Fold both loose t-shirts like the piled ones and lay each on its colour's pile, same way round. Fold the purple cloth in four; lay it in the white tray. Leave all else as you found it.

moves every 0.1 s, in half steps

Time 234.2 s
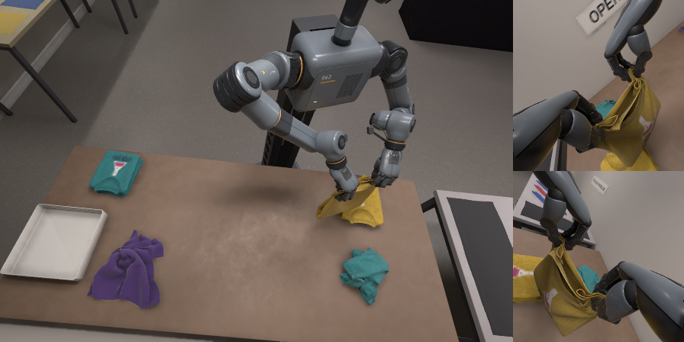C561 R591695341501600495568495427000t519544621i525561625m506560625r487554621e496600361 L627695353502600495513505599000t517457621i525441625m506442624r487447621e680691440

hold
hold
hold
R509498507502502500500 L510498501502504500500
R522498515504506500500e536486488 L522498503504506500500
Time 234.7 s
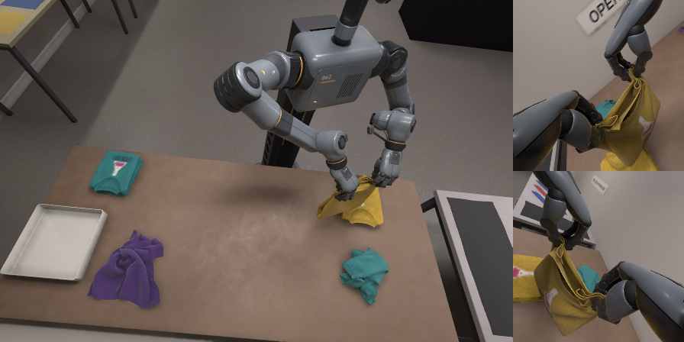C561 R592695342501600496567496426000t519544621i525561625m506560625r487554621e497599360 L627695353502600496514504599000t517457621i525441625m506442624r487447621e681691441

R535498524506510501500e554476484 L538498506506510501500
R545498531508512501500e562478483 L549498510508512501500
R548496536510514501500i499483494 L551496512508514501500
R546496538510514501500 L547496514508514501500
R542496537508514501500 L542498517510514501500
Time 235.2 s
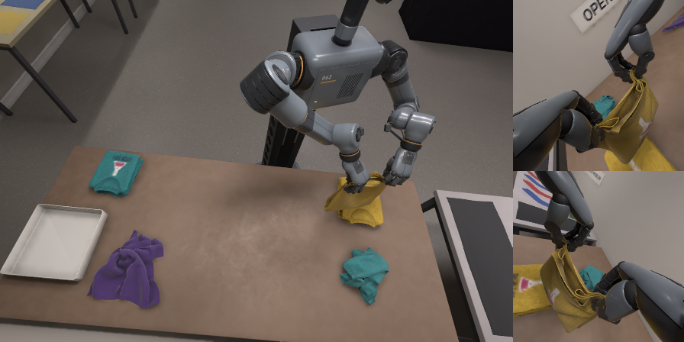C561 R602695349500600502560502420000t519544621i525561625m506560625r487554621e513594356 L638695355501600502523498597000t517457621i525441625m506442624r487447621e686688446

R538498539508514501500r500499500 L542498519510514499500
R538498539510512501500i499483493m500491496e557488495 L542498523510514499500
R538498541510512501500e557488499 L539498525510514501500
R537498543510514501500e554492500 L539500525510514501500
R535500542510514501500e552496500 L537500527510514501500
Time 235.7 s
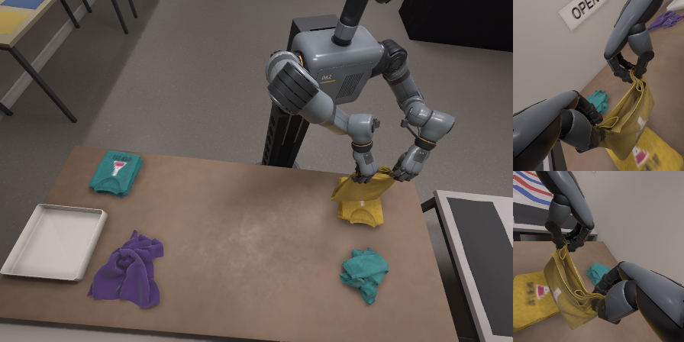C561 R613694361500599512548510413000t519544621i525560625m506559625r487553621e529592354 L650694361500599511537489592000t517457621i525441625m506442624r487447621e690684452

R533500542508514501500e550498500 L533500528510514501500
R529500542508512501500e548498504 L531500530508512501500
R529500544510512501500e546500505 L531500532508512499500
R529498544510512499500e542500505 L529500532510514499500
R527500545512508499500 L528502534514508500500
